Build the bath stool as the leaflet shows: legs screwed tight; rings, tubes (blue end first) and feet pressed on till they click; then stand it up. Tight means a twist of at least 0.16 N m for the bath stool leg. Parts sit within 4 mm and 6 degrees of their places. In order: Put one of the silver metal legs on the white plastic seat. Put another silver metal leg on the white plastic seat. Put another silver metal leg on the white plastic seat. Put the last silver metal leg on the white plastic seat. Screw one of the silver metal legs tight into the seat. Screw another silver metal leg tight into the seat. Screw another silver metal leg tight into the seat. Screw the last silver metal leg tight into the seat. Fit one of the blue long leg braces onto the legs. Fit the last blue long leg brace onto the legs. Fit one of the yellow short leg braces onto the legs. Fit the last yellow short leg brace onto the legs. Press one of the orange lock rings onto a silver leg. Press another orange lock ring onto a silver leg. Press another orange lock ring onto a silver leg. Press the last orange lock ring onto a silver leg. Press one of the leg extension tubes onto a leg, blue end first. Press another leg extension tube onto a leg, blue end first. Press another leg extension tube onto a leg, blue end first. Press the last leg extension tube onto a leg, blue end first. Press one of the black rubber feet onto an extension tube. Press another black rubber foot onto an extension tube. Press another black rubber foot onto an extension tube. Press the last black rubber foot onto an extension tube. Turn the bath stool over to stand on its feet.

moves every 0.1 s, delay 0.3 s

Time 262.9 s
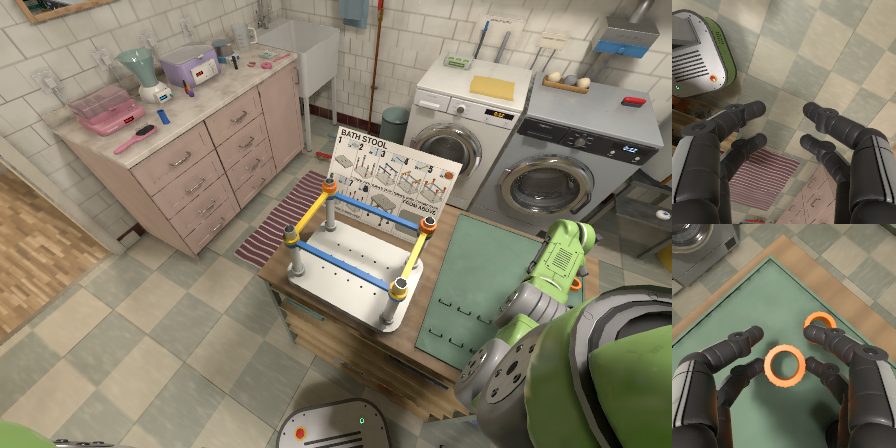C552 R670681355553583518532500405037t519474646i518527646m482528647r482473647e582617289 L350661240500600500400500509034t518525646i518475646m482475647r482525647e425614237 E490552

R453468514498482508500
R447470516498481508500r500501499
R446473516499481508500
R444475515499481508500r500502499
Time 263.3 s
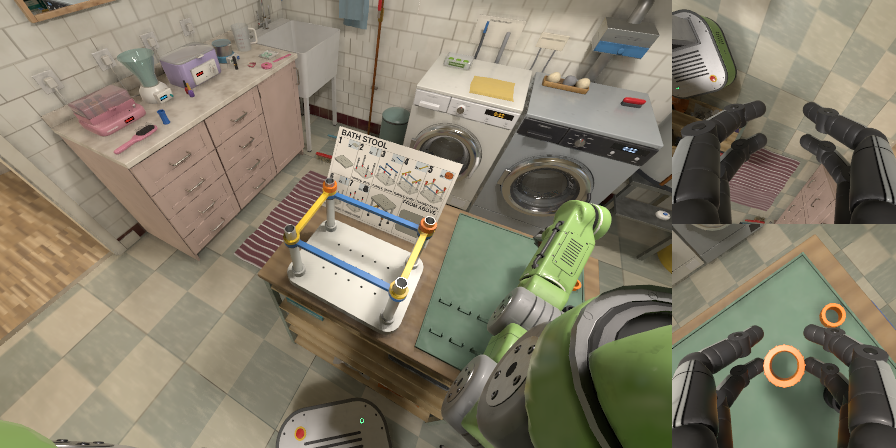C552 R655667359541587526550502414037t519474646i518527646m482527647r482472647e577614286 L350662240500600500400500509034t518525646i518475646m482475647r482525647e426614237 E491552

R444476515499480507500m500498500
R443476515499479507500
R443477515499479507500
R444479513499479506500
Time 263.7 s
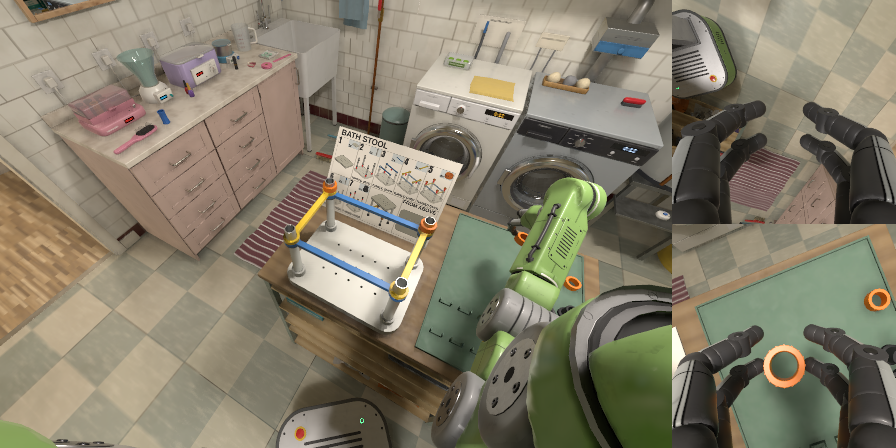C552 R631656367524591533572506431037t519474646i518527646m482527646r482473646e570611285 L350662240500600500400500509034t518525646i518475646m482475647r482525647e426614237 E491552

R447481512499480506500r500502500
R454482509499482505500
R459484507500484504500
R456484507500483504500e494500506 Le500499500
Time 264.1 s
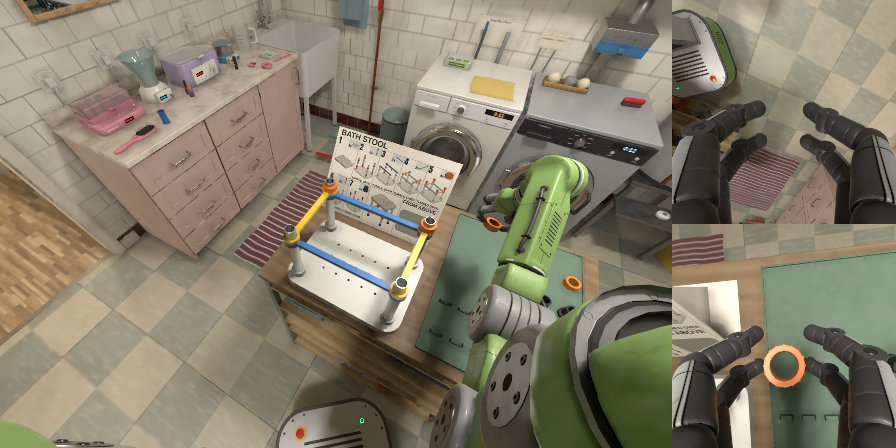C552 R609648372508593536587511452037t519474646i518527646m482527647r482473646e566608285 L350662240500600500400500509034t518525646i518475646m482475647r482525647e426614237 E491552

R450482508501480505500r500503500e493501508
R445481507501477505500e491496508
R442479505501476504500m500497500
R440480501501476504500
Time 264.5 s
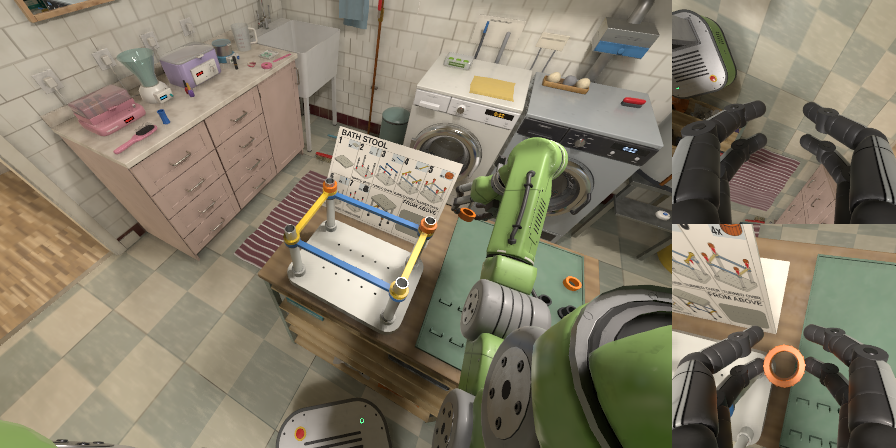C552 R589641376494593536596516476037t519474646i518527646m482527647r482473647e562605287 L350661240500600500400500509034t518525646i518475646m482475647r482525647e426614237 E491552

R440481498502476504500m500497499
R440482496503475504500
R440483494503475504500
R439484492503474503500
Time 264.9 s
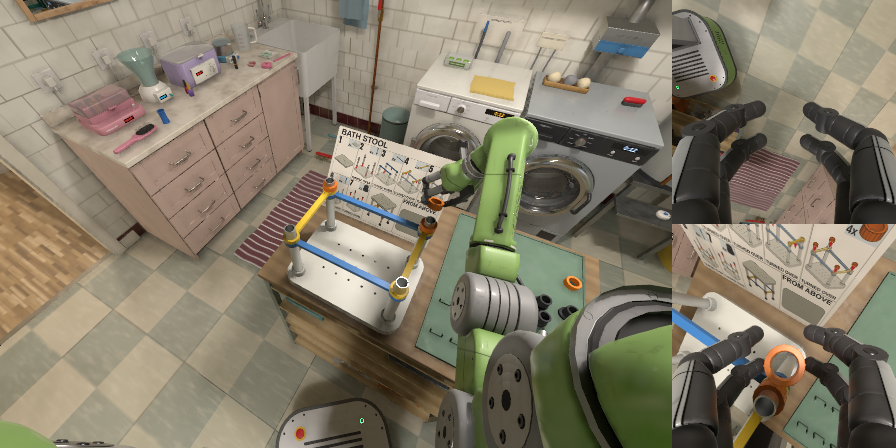C552 R564633378477592532597521509037t519474646i518527646m482527647r482473647e558602289 L350661240500600500400500509034t518525646i518475646m482475647r482525647e426613237 E491552

R440484490503474503500r500503499
R440485489504474503500
R440485487505473503500
R440486485506472504500
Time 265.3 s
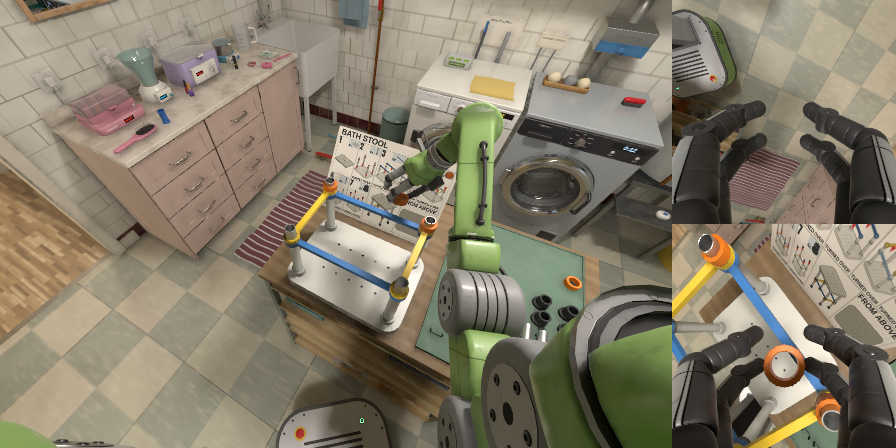C552 R537627376463590525586523545037t519474646i518527646m482527647r482473647e551598289 L350661240500600500400500509034t518525646i518475646m482475647r482525647e426613237 E491552

R441487483506472504500
R442488481506472504500
R445489480507472504500
R454493481507475503500
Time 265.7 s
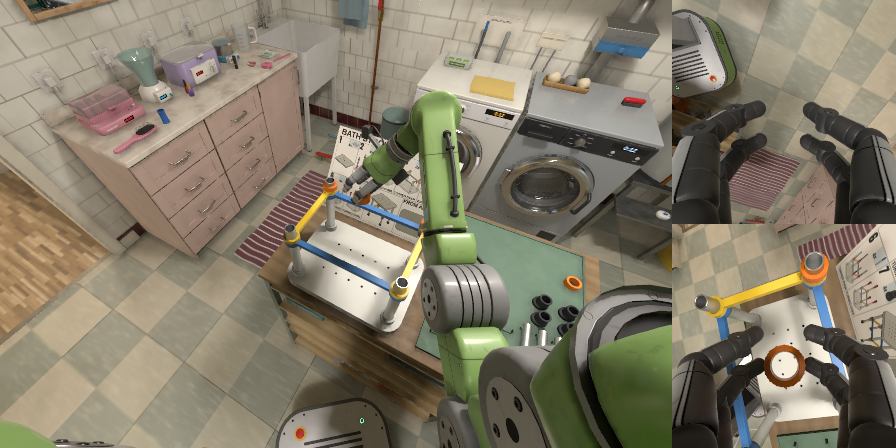C552 R511621371452587514561521576037t519474646i518527646m482527647r482473647e545596291 L350661240500600500400500509034t518525646i518475646m482475647r482525647e426613237 E491552

R462497483507478503500m500497500
R465501484507478503500
R467506485507477504500
R472514487507478504500m500496499
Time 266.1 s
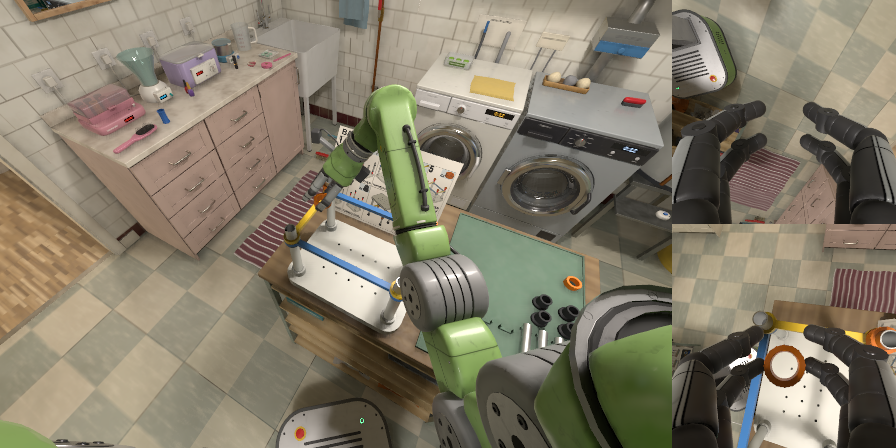C552 R487617363446584502526514596037t519474646i518527646m482527647r482473647e538594292 L351661240500600500400500509034t518525646i518475646m482475647r482525647e426613237 E491552

R478520490507481503500
R487523493505487502500
R495522496502494502500
R500514498r500503499
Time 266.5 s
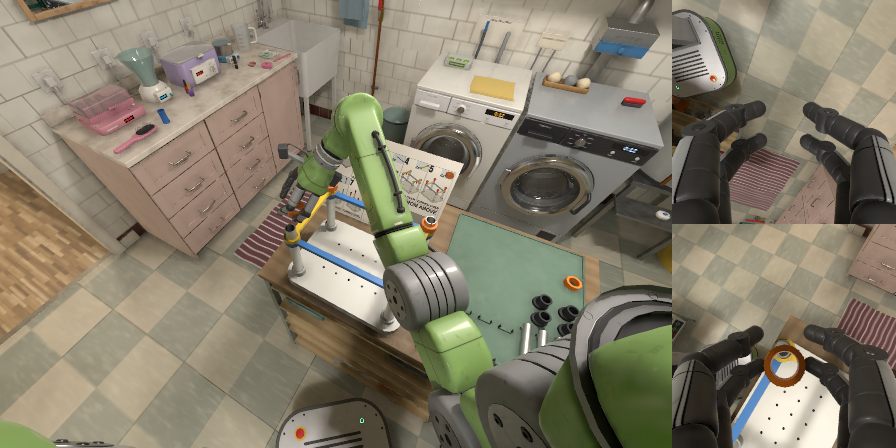C552 R471621356443582491488503599037t519474646i518527646m482527647r482473647e531598294 L351661240500600500400500509034t518525646i518475646m482475647r482525647e426613237 E491552

hold
hold
hold
hold
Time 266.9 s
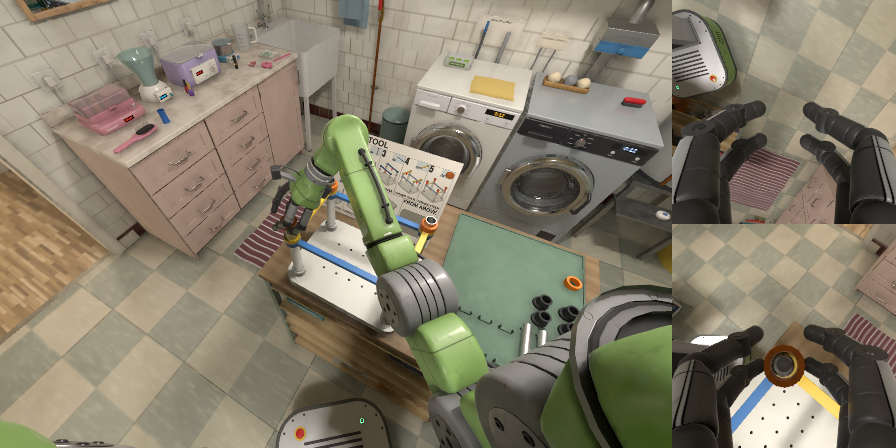C552 R468629355443581489480500598037t519474646i518527646m482527647r482473647e531602293 L351661240500600500400500509034t518525646i518475646m482475647r482525647e426613237 E491552

R501502498500500499500
R501504498
R501504498500500499500
R502503499
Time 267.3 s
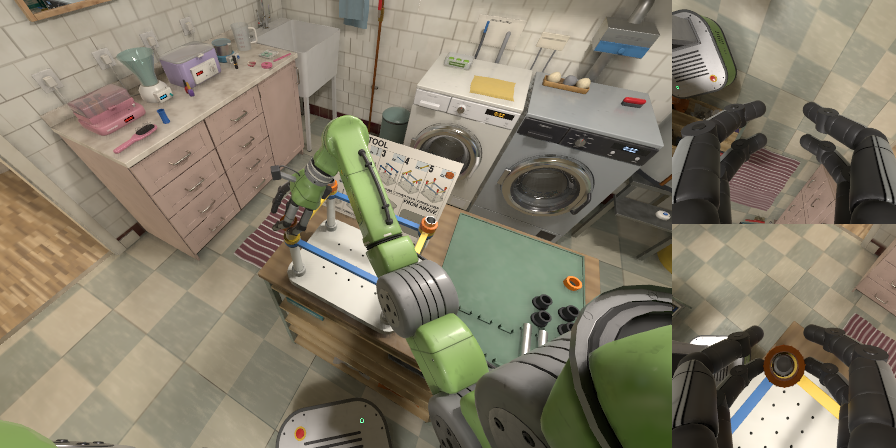C552 R468629355443581489480499598037t519474646i518527646m482527647r482473646e531602293 L351661240500600500400500509034t518525646i518475646m482475647r482525647e426613237 E491552

R502504499
R501506499
R501506499
R501504499
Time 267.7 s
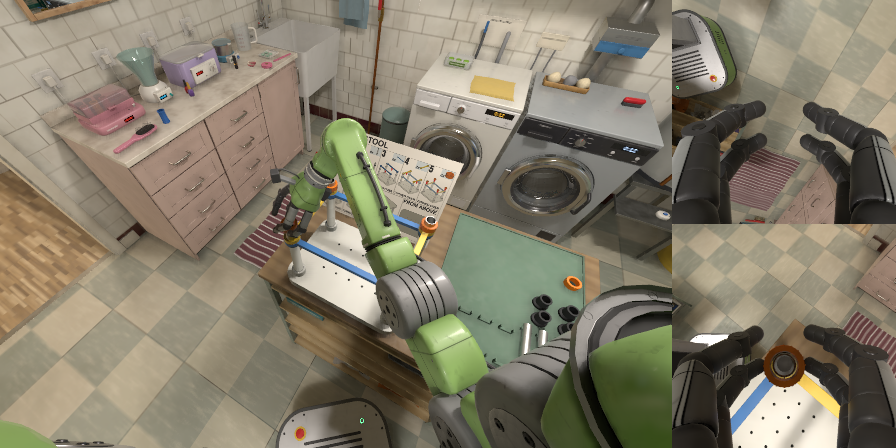C552 R468631355444582489480500598037t519474646i518527646m482527647r482473646e531602293 L351661240500600500400500509034t518525646i518475646m482475647r482525647e426613237 E491552

hold
hold
Rm500497499r500504499
hold
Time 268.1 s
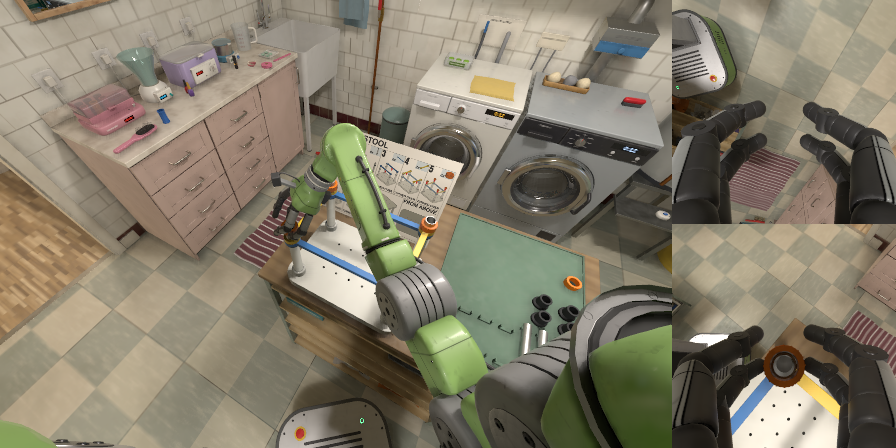C552 R468633355444582489480500598037t519474646i518527646m482527647r482473646e531603293 L351661240500600500400500509034t518525646i518475646m482475647r482525647e426613237 E491552

hold
hold
R502500499r500504500
hold
R502499499
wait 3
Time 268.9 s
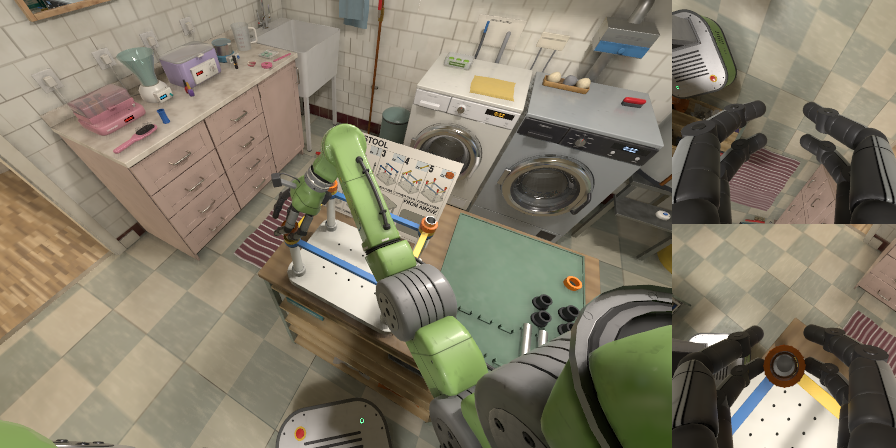C552 R469633355444582489480500598037t519474646i518527646m482527646r482473647e531604293 L351661240500600500400500509034t518525646i518475646m482475647r482525647e426613237 E491552

R501504499
R501509499
R502512499r500503499
R502511499t500497500i500503500m500499500r500500499
R501506499t500495500i500505500m500502500r500497499
R501502499m500503500r500497499
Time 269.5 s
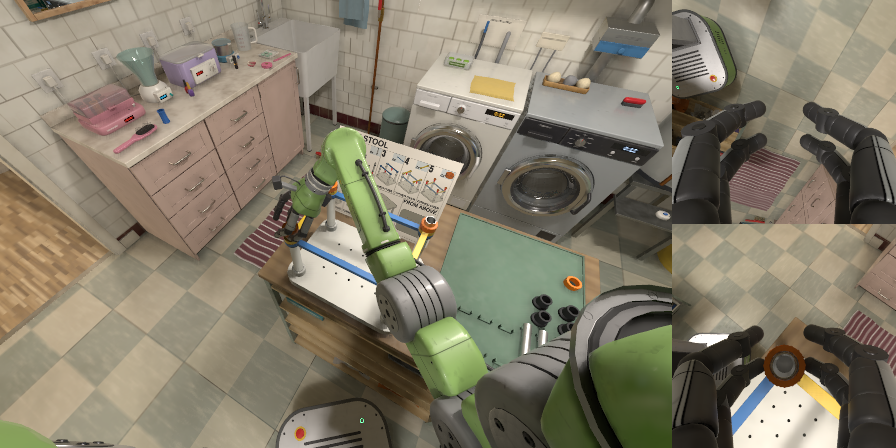C552 R469637355444582489480500598037t519474646i518527646m482527646r482473647e531605292 L351661240500600500400500509034t518525646i518475646m482475647r482525647e426613237 E491552

Rm500504500r500497499
R502498499r500497500
R502491499r500498501
R502486499
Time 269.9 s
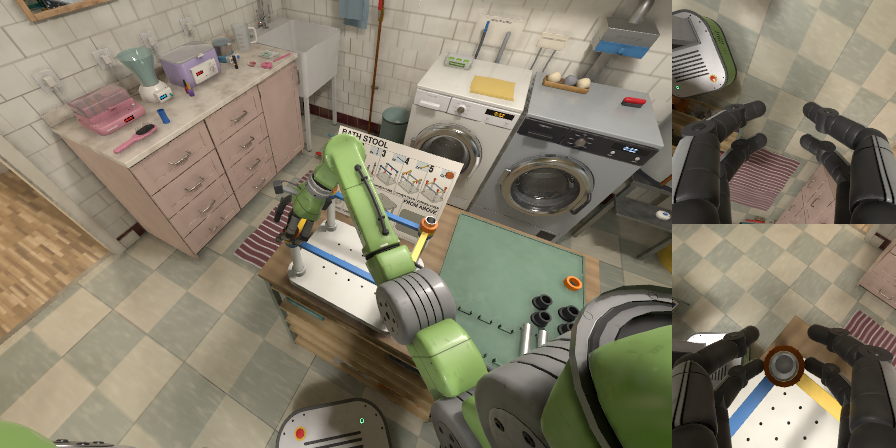C552 R469639355444582489480500598046t519469646i518531647m482529646r482471646e531606292 L351661240500600500400500509034t518525646i518475646m482475647r482525647e426613237 E491552

R502489499
hold
hold
R501499500t500502500i500497500m500497500r500503500
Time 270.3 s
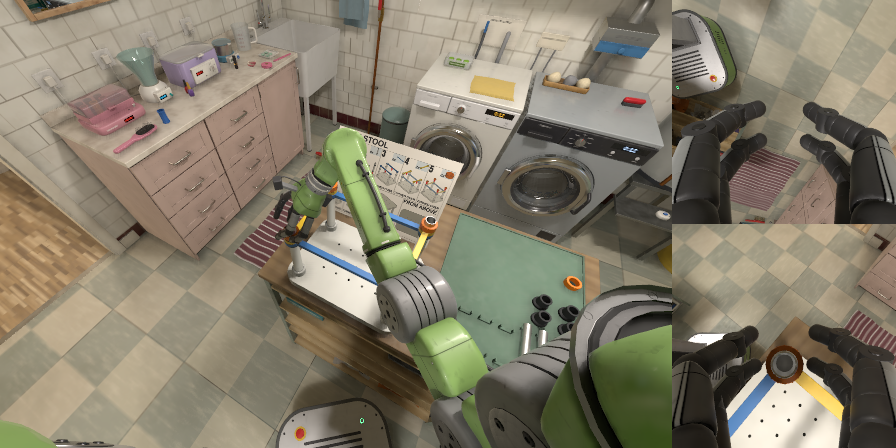C552 R469635355444582489480500598047t519469646i518531647m482531647r482468647e531604292 L351661240500600500400500509034t518525646i518475646m482475647r482525647e426613237 E491552

Rt500508500i500492500m500492500r500509500
Rt500512500i500488500m500488500r500512500
Rt500509500i500492500m500492500r500508500
Rt500508497i500487496m500487496r500513496
Rt500501500i500498500m500498500r500502500
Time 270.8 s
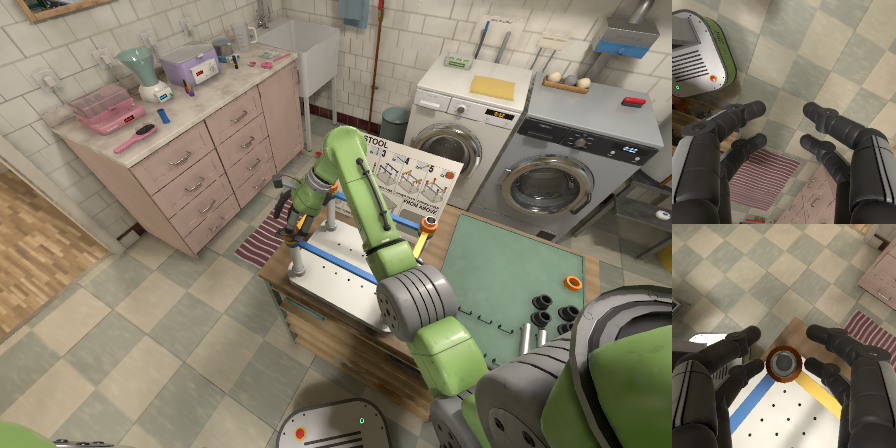C552 R469635355444582489480500598038t519473646i518527647m482527647r482473647e531604292 L351661240500600500400500509034t518525646i518475646m482475647r482525647e426613237 E491552

Rt500503499i500495499m500494498r500507498
Rt500512496i500483494m500478492r500523491
Rt500523490i500469484m500465483r500536482
Rt500520490i500472484m500464481r500537480
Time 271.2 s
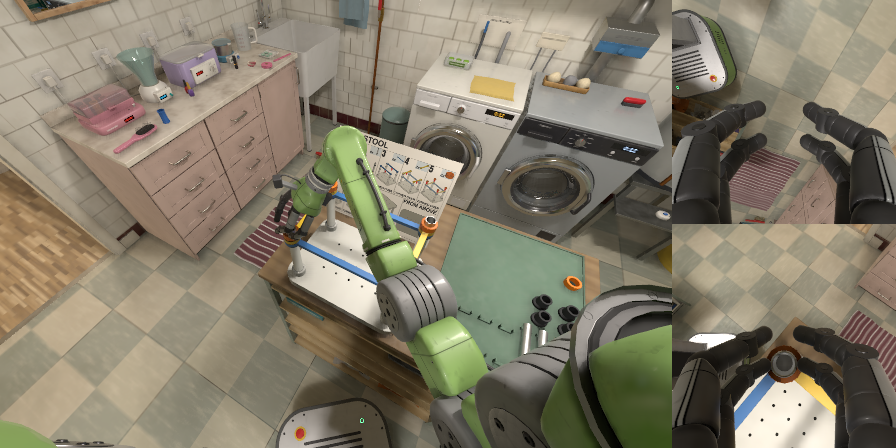C552 R469635355444582489480500598020t519481646i518518646m482521646r482478647e531604292 L351661240500600500400500509034t518525646i518475646m482475647r482525647e426613237 E491552

R501500499t500490505i500514506m500497500r500504500
R501505499t500489505m500496500r500505500
R502510499m500495500
R502514499r500506499
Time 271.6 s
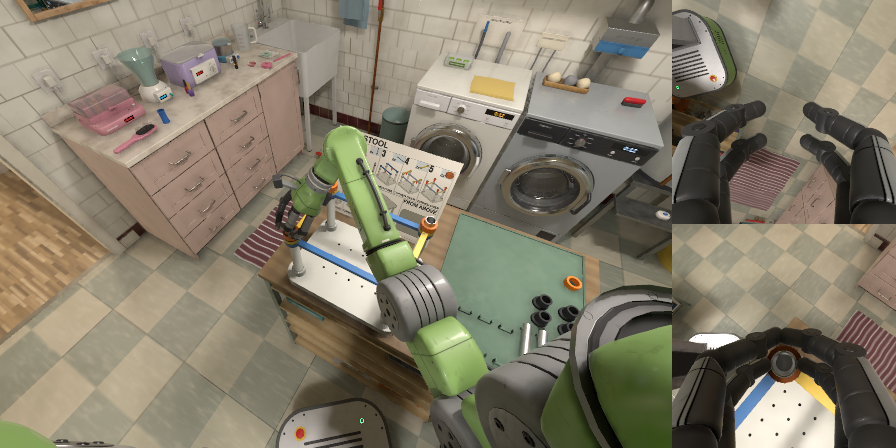C552 R469635355444582489480500598000t519493642i518503640m482521647r482479647e531604292 L351661240500600500400500509034t518525646i518475646m482475647r482525647e426613237 E491552

R501519499m500494499r500507499
R501519499r500508499
Rm500493499r500509499
Rm500492499
